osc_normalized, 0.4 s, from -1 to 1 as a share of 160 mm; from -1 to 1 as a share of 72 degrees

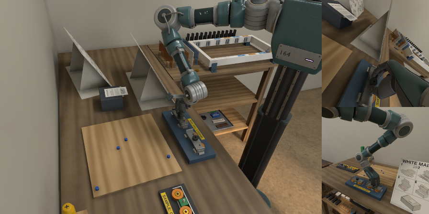R 225 -342 63, -1 -1 -100, -63 -78 1, 21, tips 14 29 125, 24 66 125, 7 65 126, -10 40 66, -21 39 59. Base. Camera 968 119 754, -63 -49 -60, -64 77 4

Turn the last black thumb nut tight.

[0.001, -0.004, -0.015, -0.001, 0.000, -0.612, 0.93, 0.009, 0.074, -0.025, -0.007, -0.037, -0.010, -0.005, -0.038, -0.016, 0.000, 0.001, -0.030, 0.005, 0.004, -0.020, 0.000, 0.000, 0.000]
